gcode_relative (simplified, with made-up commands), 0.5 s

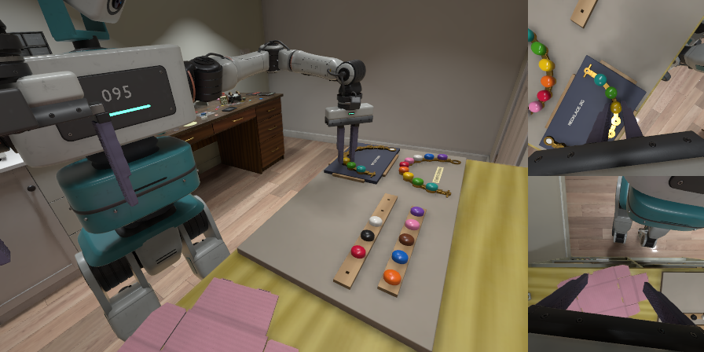R 305 -139 1053, 0 0 -100, 0 100 0, 128. L 297 551 870, 0 0 -100, -67 -74 0, 24. Base. Camera 665 -126 1221, -67 58 -47, 69 71 -10

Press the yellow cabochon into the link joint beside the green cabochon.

T2 G91 G1 X0.0 Y0.1 Z1.8 A0.0 B0.0 C0.0 S38.1
